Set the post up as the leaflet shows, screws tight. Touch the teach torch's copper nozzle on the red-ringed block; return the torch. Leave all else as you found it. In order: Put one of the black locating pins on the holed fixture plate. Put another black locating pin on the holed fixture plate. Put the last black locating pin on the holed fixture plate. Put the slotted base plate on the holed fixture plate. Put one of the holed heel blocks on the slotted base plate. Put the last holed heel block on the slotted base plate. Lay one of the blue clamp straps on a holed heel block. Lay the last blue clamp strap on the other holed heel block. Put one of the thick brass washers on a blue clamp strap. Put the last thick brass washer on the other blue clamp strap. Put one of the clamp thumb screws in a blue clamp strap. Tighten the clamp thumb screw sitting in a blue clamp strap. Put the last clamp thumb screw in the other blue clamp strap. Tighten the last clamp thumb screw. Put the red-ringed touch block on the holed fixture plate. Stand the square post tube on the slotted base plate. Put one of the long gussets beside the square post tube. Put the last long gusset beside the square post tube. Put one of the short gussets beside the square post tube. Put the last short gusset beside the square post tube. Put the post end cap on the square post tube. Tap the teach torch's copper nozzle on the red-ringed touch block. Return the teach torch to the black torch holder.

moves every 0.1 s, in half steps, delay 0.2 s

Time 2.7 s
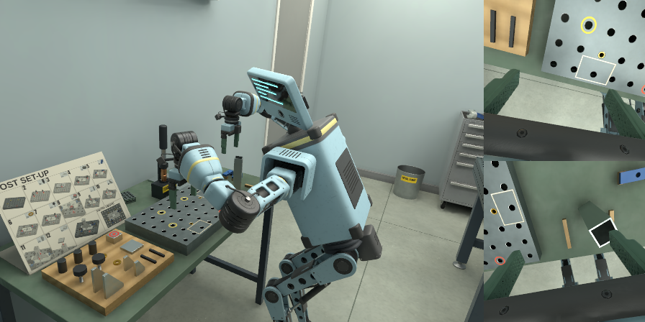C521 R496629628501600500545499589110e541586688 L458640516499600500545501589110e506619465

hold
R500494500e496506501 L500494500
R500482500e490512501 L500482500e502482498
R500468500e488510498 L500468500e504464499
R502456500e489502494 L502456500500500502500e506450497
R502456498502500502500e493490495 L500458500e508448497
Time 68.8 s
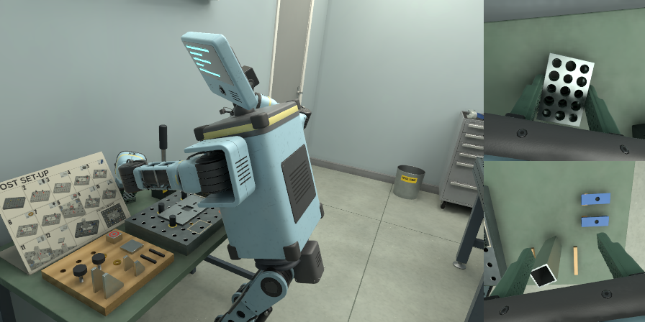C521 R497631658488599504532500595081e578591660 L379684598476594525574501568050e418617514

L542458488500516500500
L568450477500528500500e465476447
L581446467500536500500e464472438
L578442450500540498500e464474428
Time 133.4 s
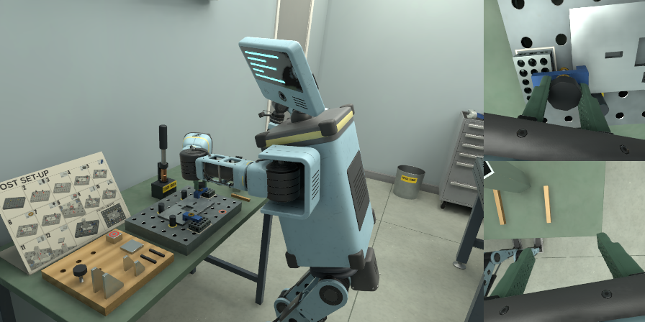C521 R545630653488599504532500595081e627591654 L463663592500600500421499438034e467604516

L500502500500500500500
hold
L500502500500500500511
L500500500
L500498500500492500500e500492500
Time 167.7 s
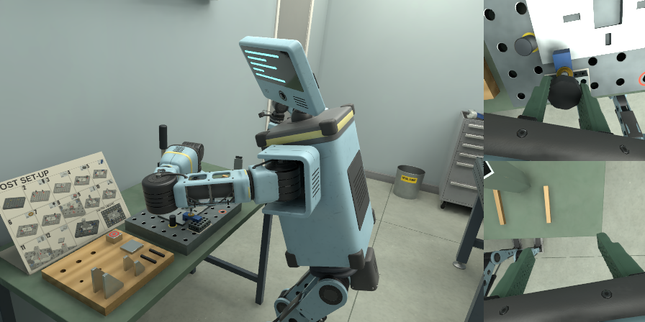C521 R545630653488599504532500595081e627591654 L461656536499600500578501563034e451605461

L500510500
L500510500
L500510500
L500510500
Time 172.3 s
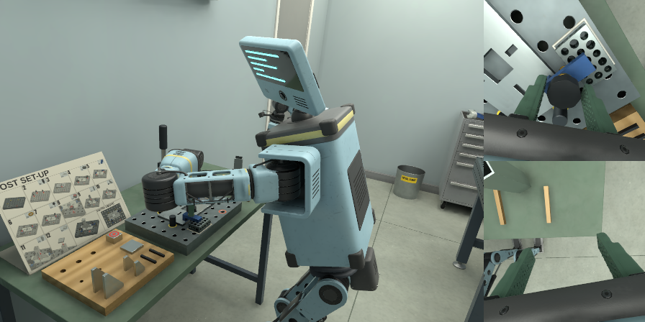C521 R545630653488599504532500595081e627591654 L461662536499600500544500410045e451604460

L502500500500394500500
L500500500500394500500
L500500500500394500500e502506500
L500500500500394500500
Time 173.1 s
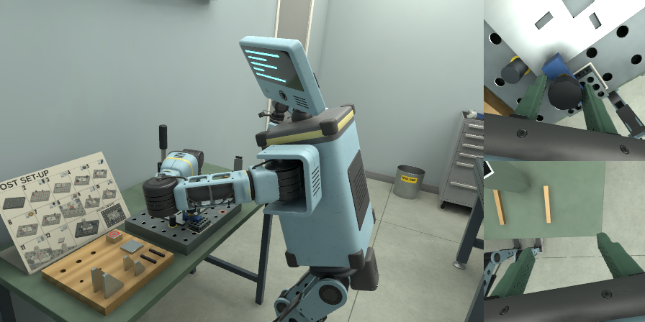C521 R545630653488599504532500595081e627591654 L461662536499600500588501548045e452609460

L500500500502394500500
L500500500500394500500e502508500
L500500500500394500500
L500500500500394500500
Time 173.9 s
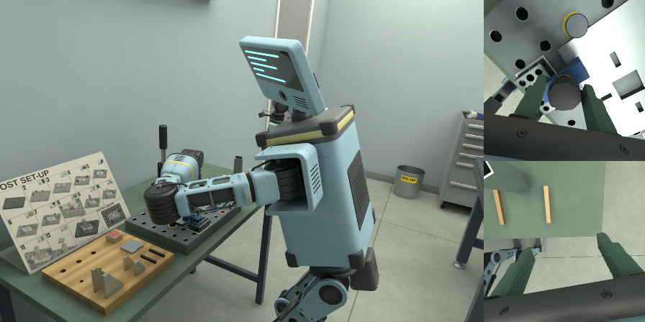C521 R545630653488599504532500595081e627591654 L461662536500600500457500590045e453613460

L500500500
L500500500500508500500
L500500500500546500500
L500500500500586500500
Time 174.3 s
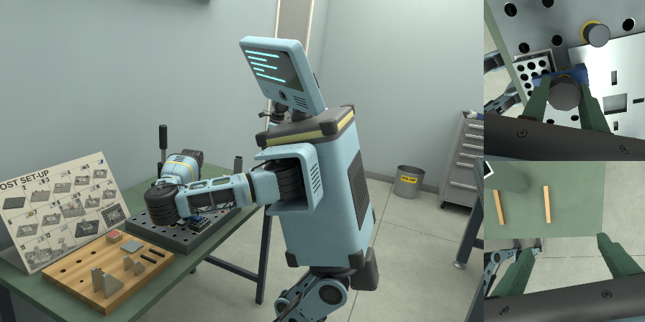C521 R545630653488599504532500595081e627591654 L461662536500600500443500582034e453614460

L500500500500604500500
L500500500500606500500e496482497
L500500498500606500500
L500500498500606500500
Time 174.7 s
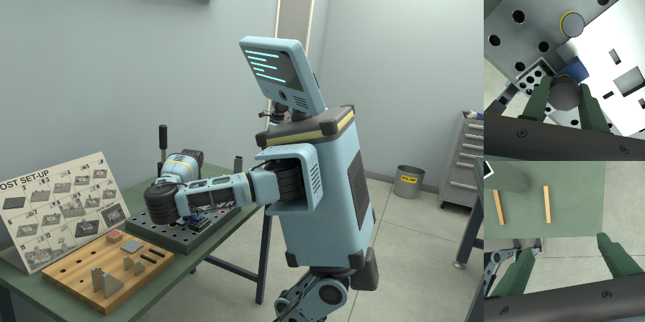C521 R545630653488599504532500595081e627591654 L461662536499600500501500600034e453611460

L500500498500608500500
L500500498500606500500
L500500498500606500500e496484499
L500500498500606500500
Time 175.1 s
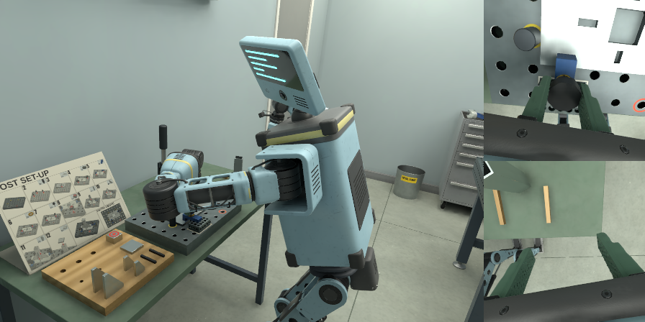C521 R545630653488599504532500595081e627591654 L461663536499600500573501568034e452609460

L500500498500606500500
L499500496500606500500
L499500496500606500500
L499500496500608500500e498486500
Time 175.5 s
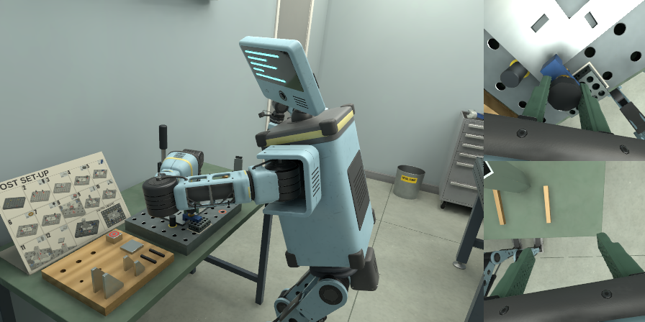C521 R545630653488599504532500595081e627591654 L461663537500600500599501484034e452607460

L498500498500608502500
L498500498500606502500
L498500498500606500500
L498500498500606500500e498488500
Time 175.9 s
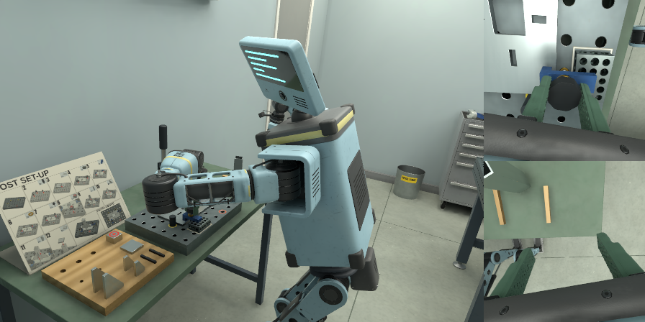C521 R545630653488599504532500595081e627591654 L461663536500600500556500417034e451605460

L496500497500606502500
L496500497500606502500
L496500497500606500500
L496500497500606500500e500488500
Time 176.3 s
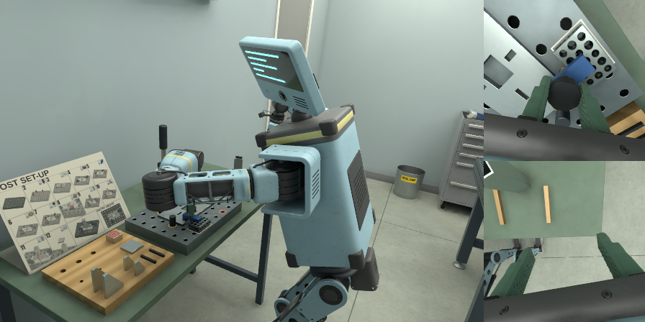C521 R545630653488599504532500595081e627591654 L461663536500600500479500402034e451603460

L498500498500606502500
L498500500500598502500
L498500500500560500500
L498500500500522500500
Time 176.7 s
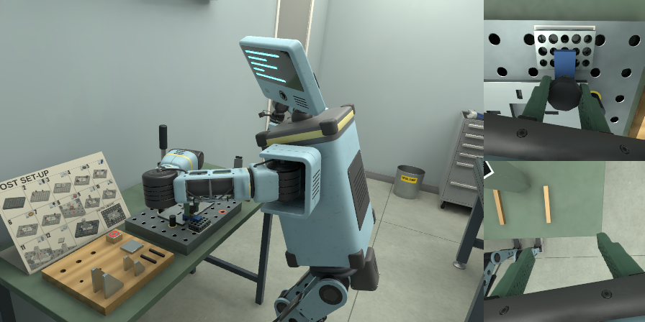C521 R545630653488599504532500595081e627591654 L461663536500600500421500439034e451601461

hold
hold
L498500500500500500510
hold
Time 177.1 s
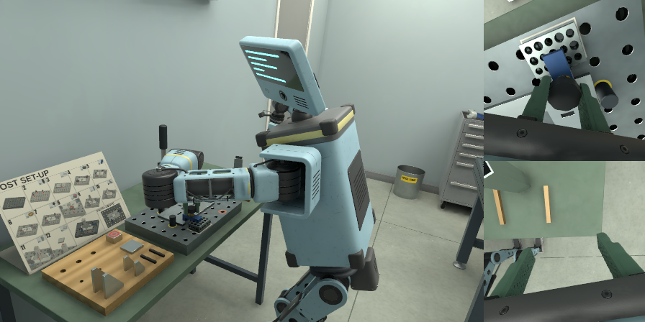C521 R545630653488599504532500595081e627591654 L461663536500600500411500454034e451601461

hold
hold
L500500500500492500500
L500500500500456500500
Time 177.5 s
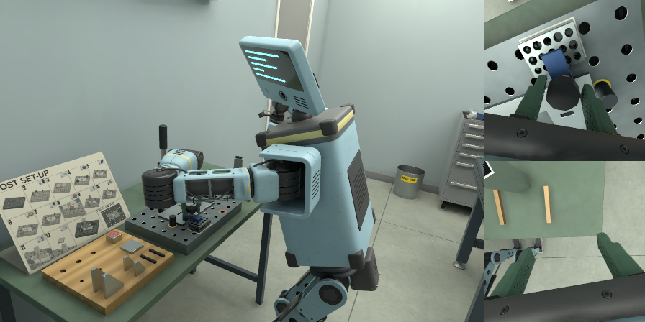C521 R545630653488599504532500595081e627591654 L461663536500600500411500454044e451601460

L500500500500418500500e500500500
L500500500500398500500
L500498500500390500500
L500500500500388500500
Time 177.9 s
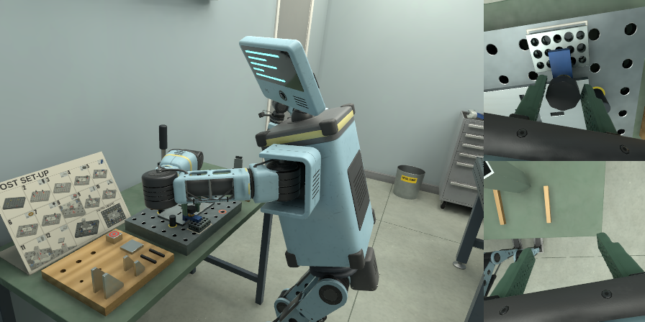C521 R545630653488599504532500595081e627591654 L461663536500600500438500422044e451602460

L500500500500386500500e500506502
L502500500500386500500
L500500500500386500500
L500500500500386500500
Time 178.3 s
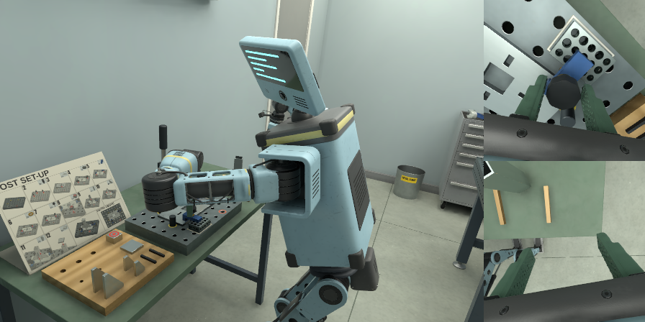C521 R545631653488599504532500595081e627591654 L461663536500600500529500404044e451604460

L500500500500388500500e502504502
L500500502500386500500
L500500502500386500500
L500502500500386500500
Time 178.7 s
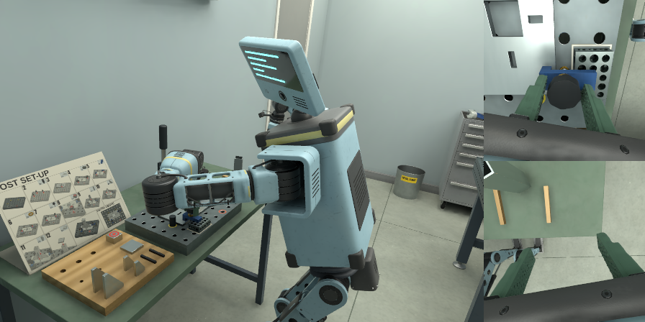C521 R545630653488599504532500595081e627591654 L461662536499600500587501450044e452606460

L500500500500388500500e500506500
L500500500500388498500
L500500500500386500500
L500500498500386500500
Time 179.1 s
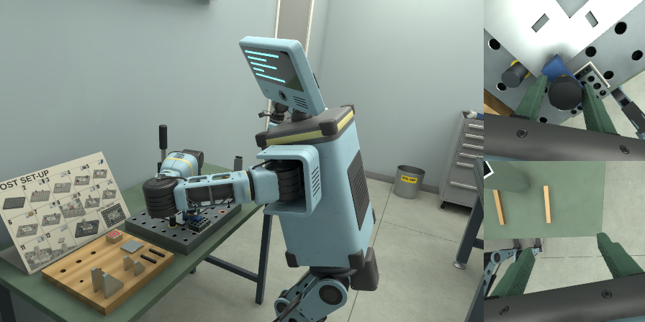C521 R545630653488599504532500595081e627591654 L461663536499600500590501544044e452608460

L502500500500386500500e502508498
L500500500500386500500
L500500500500388500500
L500502500500386500500
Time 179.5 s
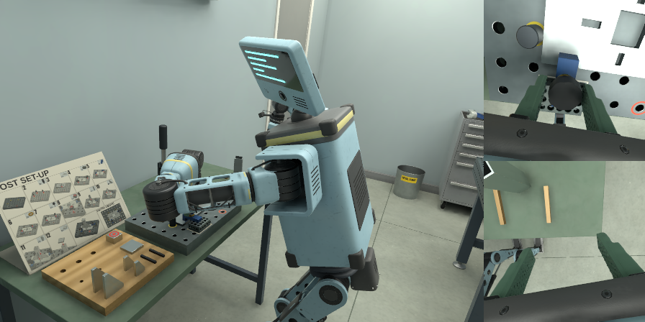C521 R545630653488599504532500595081e627591654 L461662536499600500524500597044e452611460

L500500500502394500460e502508498
L500500500502434500460
L500498500500476500460
L500500500500496500490
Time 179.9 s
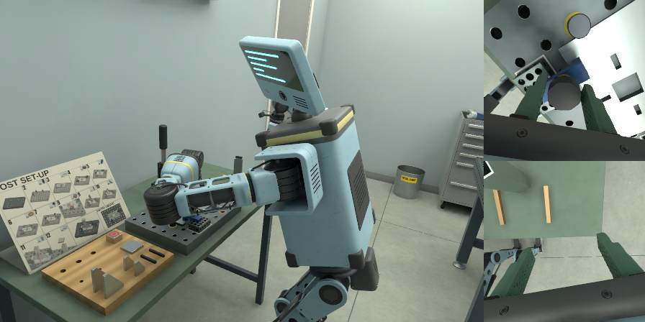C521 R545630653488599504532500595081e627591654 L461663536499600500458500591037e453613460

L500500500500510500490
L500500500500550500490
L500500500500590500500
L500500500500608500500
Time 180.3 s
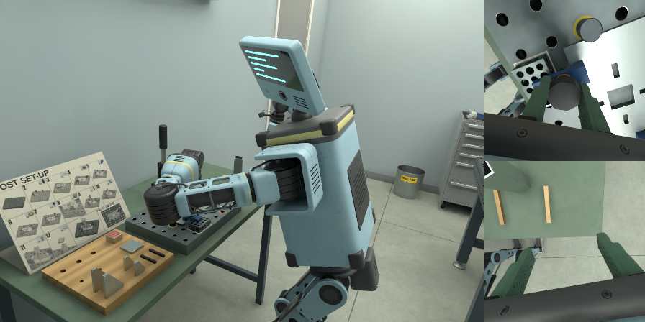C521 R545630653488599504532500595081e627591654 L461663536499600500468500595035e453613460

L500500500500612500500e496482499
L500500498500614500500
L500500498500612500500
L500500498500612502500
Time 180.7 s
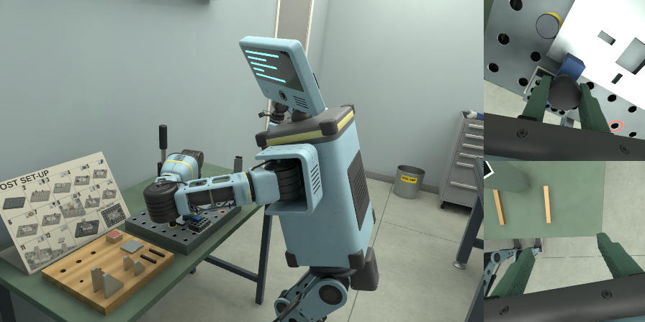C521 R545630653488599504532500595081e627591654 L461663536500600500550500587035e452610460

L500500498500614502500
L500500498498614500500e496484501
L498500498498612502500
L498500498500612502500
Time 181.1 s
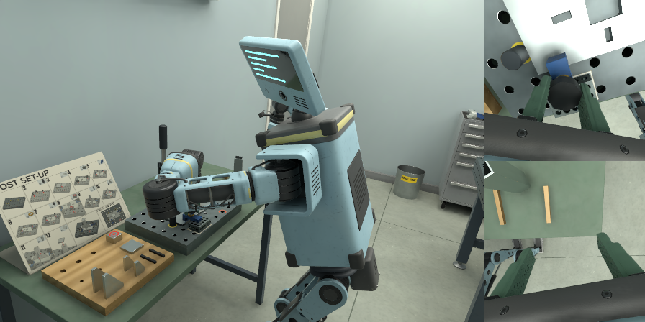C521 R545630653488599504532500595081e627591654 L461663536500600500596500530034e452608460

L498500498500612500500
L498500498500614500500e498486500
L498500498500612502500
L498500498500612502500
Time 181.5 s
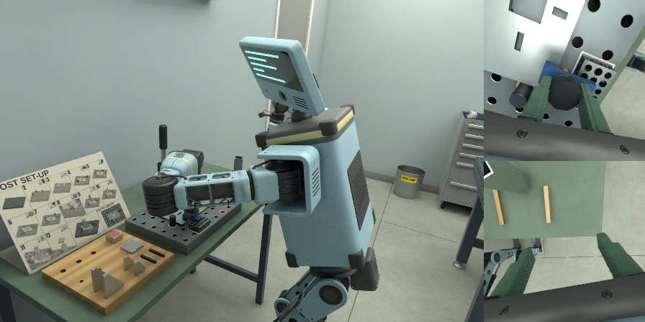C521 R545630653488599504532500595081e627591654 L461663536500600500579500438034e451605460

L498500498500614500500
L498500498500614500500e498486500
L498500498500612502500
L498500498500612500500
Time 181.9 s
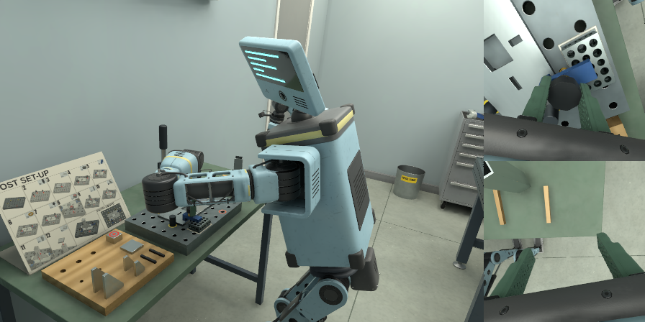C521 R545630653488599504532500595081e627591654 L461663536500600500505500400034e451603461

L498500498500612500500
L498500498500612500500e500488500
L498500500500606500510
L498500500500566500500
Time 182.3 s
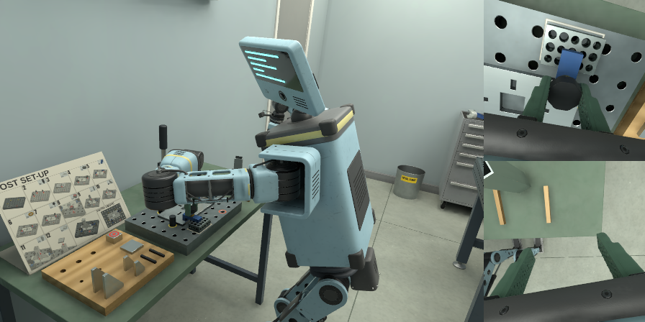C521 R545630653488599504532500595081e627591654 L461663536500600500428500431034e451601461

L500500498500522500500
L500500500
L500500500500492500500
L500500500500456500500
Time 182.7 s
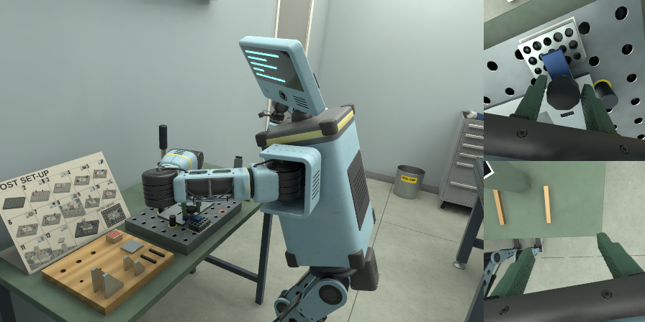C521 R545630653488599504532500595081e627591654 L461663536499600500411499455044e451601461

L500500500500416500500
L500500500500396500500e500504500
L500500500500394500500
L500500500500394500500
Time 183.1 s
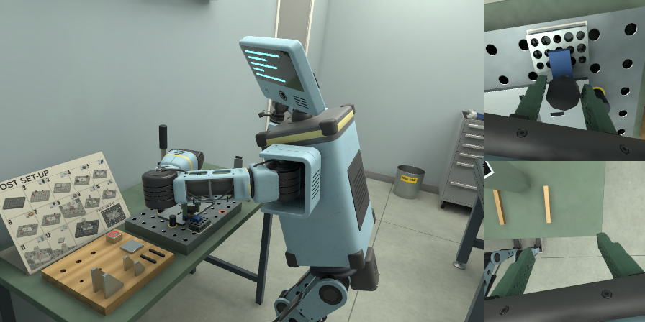C521 R545630653488599504532500595081e627591654 L461663536500600500438500421044e451602460

L500500500500394500500
L500500500500394500500e500504500
L500500500500394500500
L500500500500394500500
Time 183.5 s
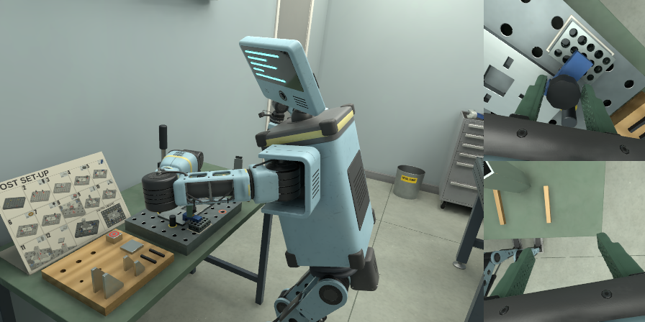C521 R545630653488599504532500595081e627591654 L461663536500600500514500401044e451604460

L500500500500394500500
L502500500500394500500e502504502
L500500502500394500500
L500500502500394500500
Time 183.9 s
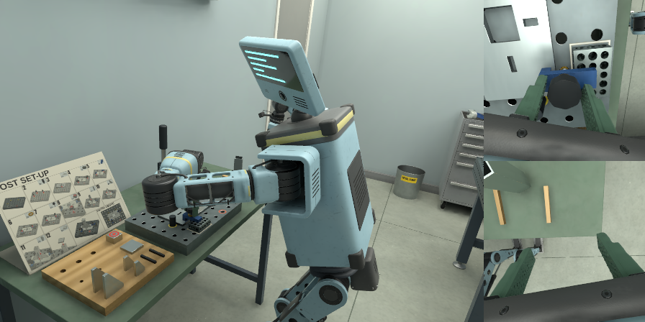C521 R545630653488599504532500595081e627591654 L461663536499600500587501451044e452606460

L500502500500392500500
L500500500500392500500e500506500
L500500500500394500500
L500500500500394500500
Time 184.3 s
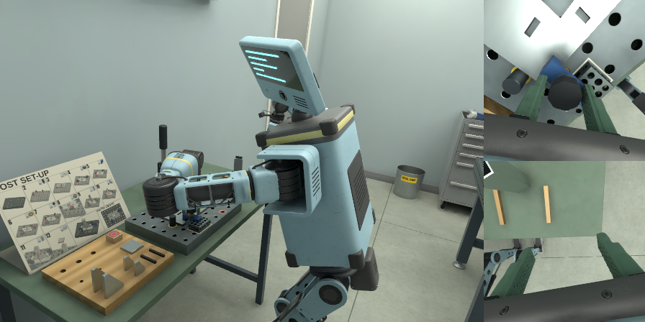C521 R545630653488599504532500595081e627591654 L461663536499600500598501519044e452608460

L500500500500394500500
L500500500500394500500e502508498
L500500500502394500500
L500500500502394500500
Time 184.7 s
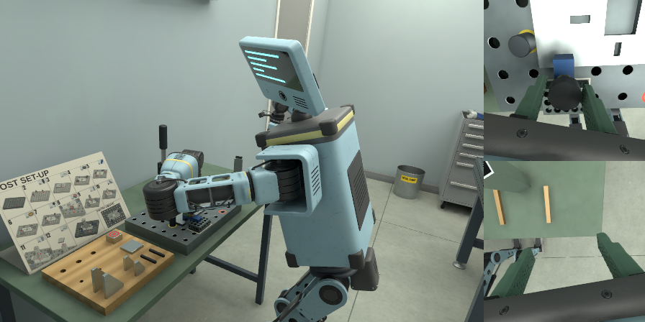C521 R545630653488599504532500595081e627591654 L461663536499600500545501589044e452610460

L500502498500394498500
L500498500500394500500e502508500
L500500500500402500500
L500500500500438500500
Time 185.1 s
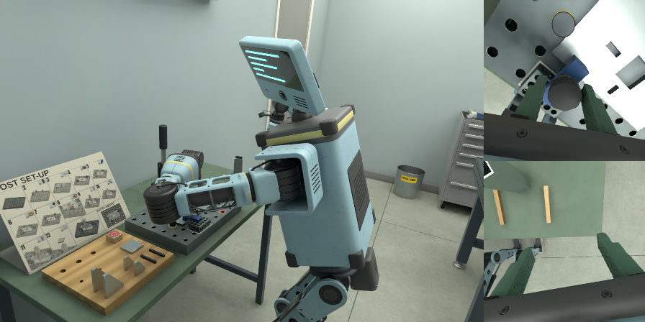C521 R545630653488599504532500595081e627591654 L461663536500600500476500597044e453613460

hold
hold
hold
L500500500500500500460
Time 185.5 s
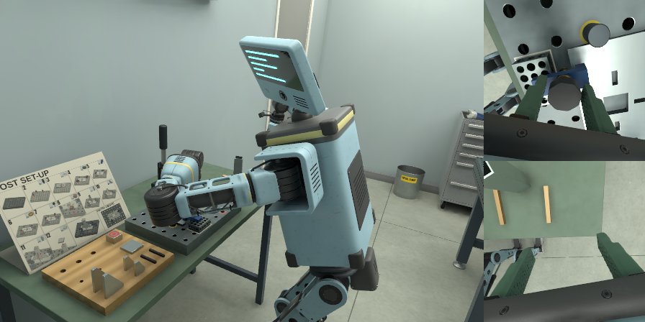C521 R545630653488599504532500595081e627591654 L461663536499600500442500581044e453614460

L498500498500506500460
L500500500500540500463
L500500500500576500500
L500500500500596500500e496484499
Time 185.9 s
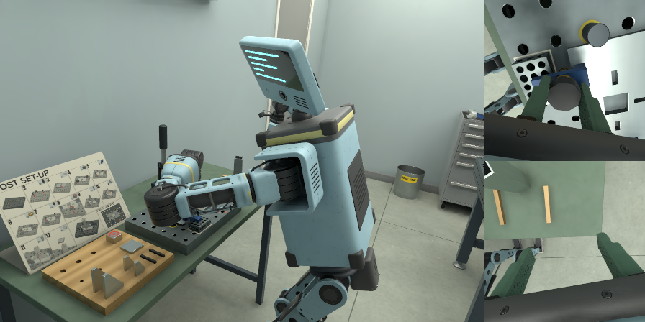C521 R545630653488599504532500595081e627591654 L461663536499600500447500585035e453614460

L500500498500604500500
L500500498500606500500
L500500498500606500500
L500500498500608500500e496484501
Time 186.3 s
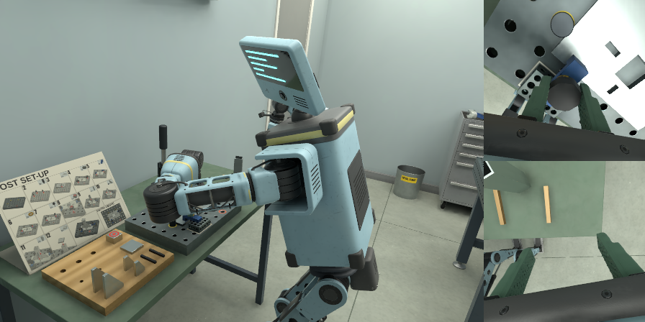C521 R545630653488599504532500595081e627591654 L461663536499600500517500598035e453611460

L500500498500608500500
L501500496500606500500
L501500496500606500500
L501500496498608502500e498486502
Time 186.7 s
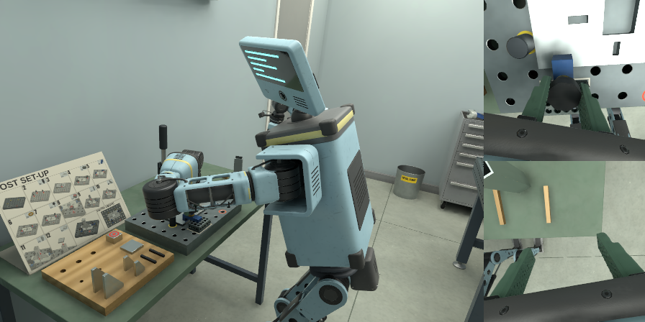C521 R545630653488599504532500595081e627591654 L461663537500600500583500555035e452609460

L499500496498606502500
L499500496500606500500
L499502496500606500500
L499502496498608502500e498486500
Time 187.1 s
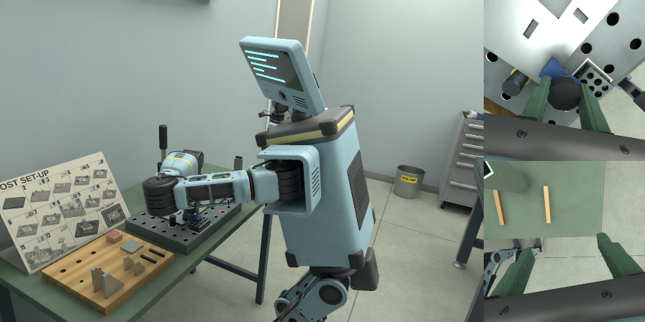C521 R545630653488599504532500595081e627591654 L461663537500600500595501468035e452606460

L499502496498608502500
L499502496500606500500
L498502498500606500500
L496502497500606500500e498488500
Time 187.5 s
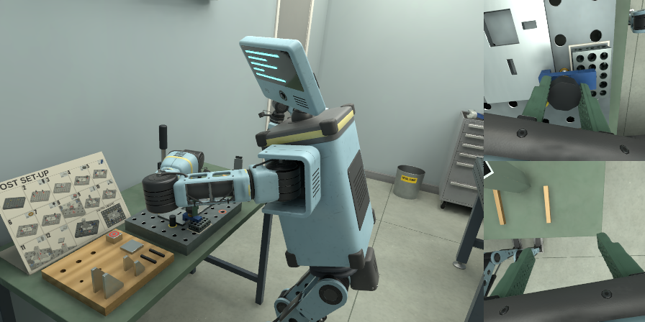C521 R545630653488599504532500595081e627591654 L461663536499600500541500409035e451604460

L496502497500608500500
L496502497500606502500
L496502497500606502500
L498502498500606500500
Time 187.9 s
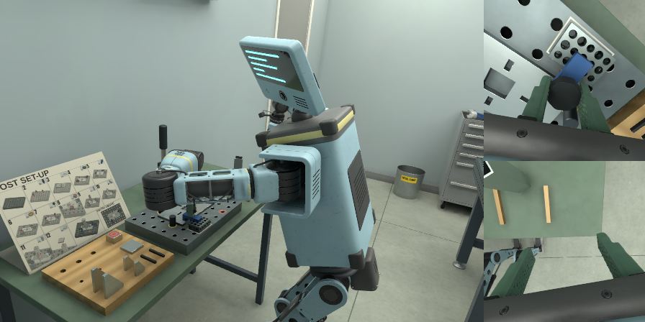C521 R545630653488599504532500595081e627591654 L461663536500600500462500407034e451602460

L498502498498600500510e498488502
L498502498498562502500
L498500500500520500500
hold
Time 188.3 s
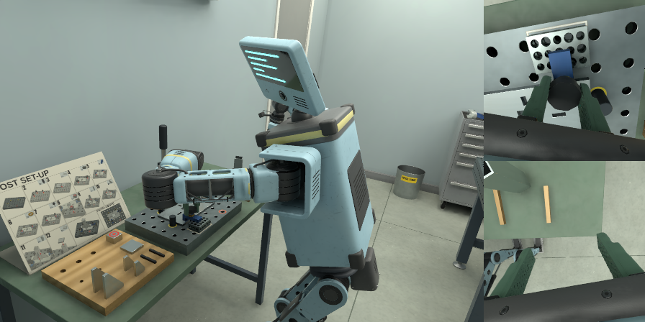C521 R545631653488599504532500595081e627591654 L461663536499600499414499449042e451601461

L500500500500492500500
L500502500500456500500
L500500500500416500500
L500500500500396500500
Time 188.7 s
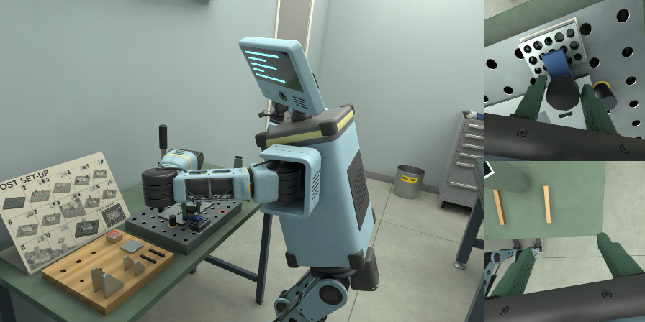C521 R545630653488599504532500595081e627591654 L461663536499600500416499446044e451601461

L500500500500392500500e502504500
L500500500500394502500
L500500500500394502500
L502502500500394500500
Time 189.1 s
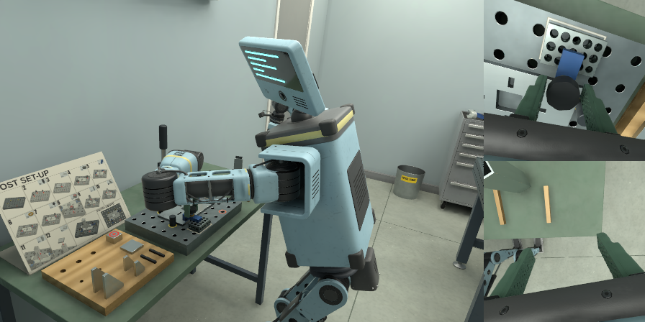C521 R545630653488599504532500595081e627591654 L461663536499600500487500401044e451603460

L500500500500394500500e500504500
L500500500500396500500
L500500500500394500500
L500500500500394500500
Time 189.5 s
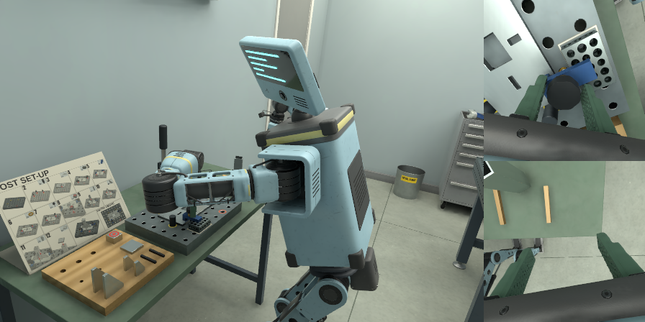C521 R545630653488599504532500595081e627591654 L461663536499600500555500416044e451605460

L500500500502394500500e500506498
L500500500500394500500
L500500500500394500500
L500500500500394500500
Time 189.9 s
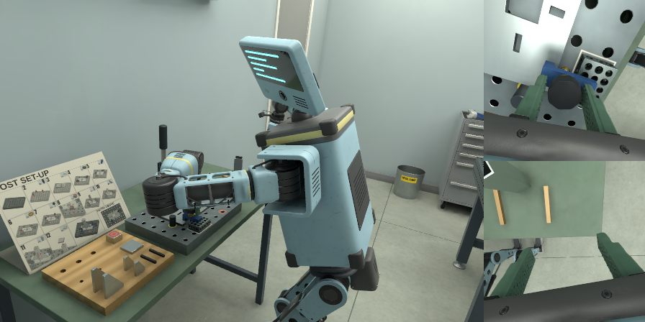C521 R545630653488599504532500595081e627591654 L461663536499600500600501491044e452607460

L500500500500394500500e502506498
L500500500500392500500
L500500500500394500500
L500502500500394500500
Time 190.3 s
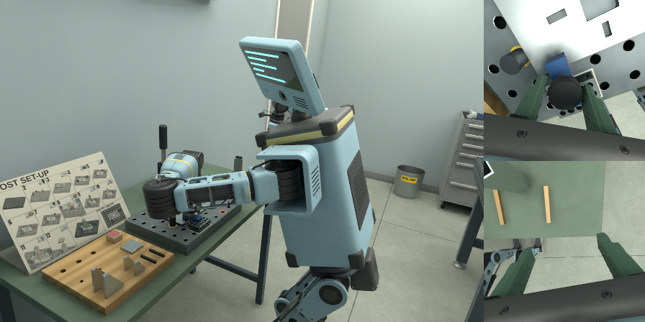C521 R545630653488599504532500595081e627591654 L461663536499600500581501559044e452609460

L500500502502394500500e500508498
L500500500502394500500
L500498498500394500500
L500500500500394500500
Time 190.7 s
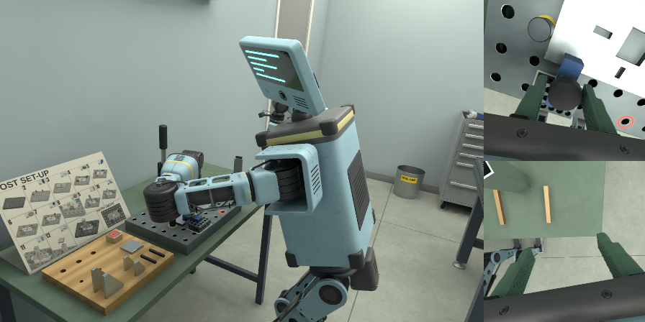C521 R545631653488599504532500595081e627591654 L461663536499600500513500599044e453612460

L500500502500402500460e502508500
L500500500500440500460
L500500500500478500460
hold
